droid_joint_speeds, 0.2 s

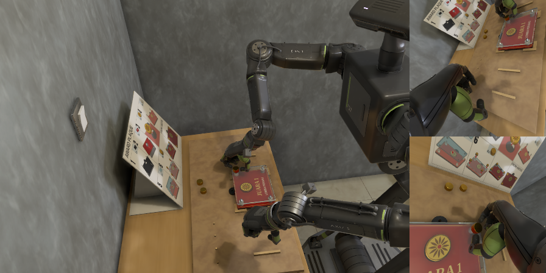R joints 98 16 -122 105 -123 80 -50, 482 -77 47, 0 0 -100, 86 -51 0, 17, tips 16 25 106, 17 69 108, 6 44 74, -10 41 66, -21 39 59. L joints 112 75 -122 110 105 -42 -21, 450 295 130, 0 -2 -100, -69 73 -1, 21, tips 17 -21 107, 17 -72 108, 6 -44 74, -10 -40 67, -22 -39 60. Torso joints 423. Base. Camera 550 970 992, 2 -80 -59, -99 6 -11

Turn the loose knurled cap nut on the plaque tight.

[0.23, 0.57, -0.38, 0.44, -0.95, -1.40, -1.44, 0.82, 0.000, 0.000, 0.000, 0.000, 0.000, 0.000, 0.000, 0.000, 0.000, 0.000, 0.000, 0.000, 0.000, 0.000, 0.000, -0.01, 0.00, 0.00, 0.00, 0.00, 0.01, -0.01, 0.77, 0.000, 0.000, 0.000, 0.000, 0.000, 0.000, 0.000, 0.000, 0.000, 0.000, 0.000, 0.000, 0.000, 0.000, 0.000, 0.002, 0.000, 0.000, 0.00]
